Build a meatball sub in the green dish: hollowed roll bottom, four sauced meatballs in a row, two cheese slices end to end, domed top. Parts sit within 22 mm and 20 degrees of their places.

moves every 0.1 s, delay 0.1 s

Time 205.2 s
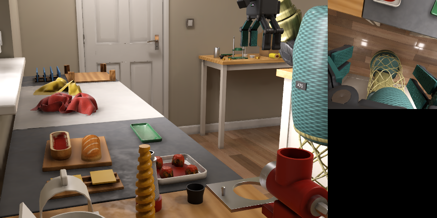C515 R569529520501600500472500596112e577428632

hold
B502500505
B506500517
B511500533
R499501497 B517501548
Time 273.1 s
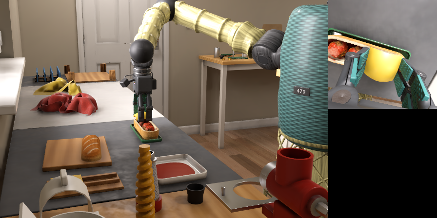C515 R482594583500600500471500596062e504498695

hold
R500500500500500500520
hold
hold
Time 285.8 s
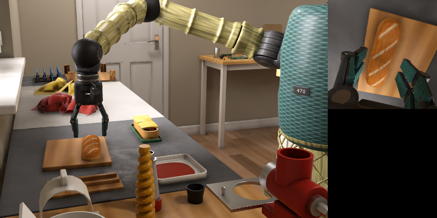C515 R447594521500600500402500481070e483500630

R500518500e497510498
R501509500
hold
hold
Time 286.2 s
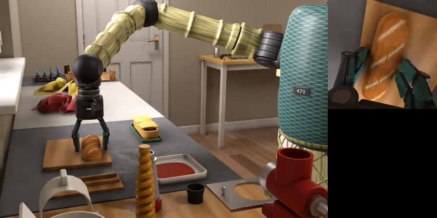C515 R447602521500600500402500481070e482503629

R501500500
hold
hold
R501499500500499500478
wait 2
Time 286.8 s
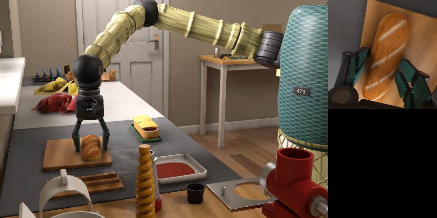C515 R447602521500600500402500480052e482503629

hold
hold
hold
R500494500
R500482499
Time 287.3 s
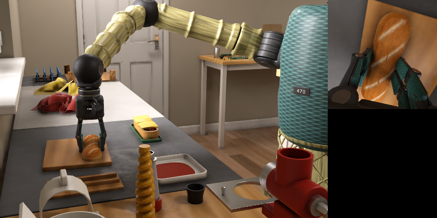C515 R447601521500600500402500480049e482502629

R503470502
R507463508e506484516
R507469509e505488516
R504485505e502495508
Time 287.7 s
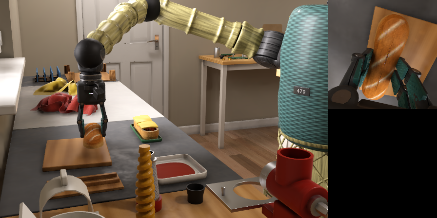C515 R449587524500600500402500480049e484496634

R501497500
hold
hold
hold
